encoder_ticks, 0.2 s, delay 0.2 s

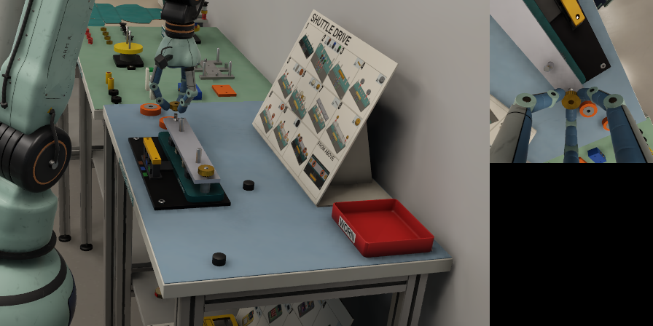R joints -44 0 110 -9 62 -67, 281 262 92, -1 0 -100, -42 91 0, 23, tips 0 -20 146, 16 10 146, -18 10 146. Torso joints 147. Base. Camera -57 -1230 639, 29 87 -40, 96 -29 8
1544,2048,3304,1949,2754,1286,23,0,-20,146,16,10,146,-18,10,146,147,0,0,2048

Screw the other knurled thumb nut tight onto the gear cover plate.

1546,2056,3318,1947,2732,1287,9,0,-6,139,-2,-3,135,3,0,134,147,0,0,2048
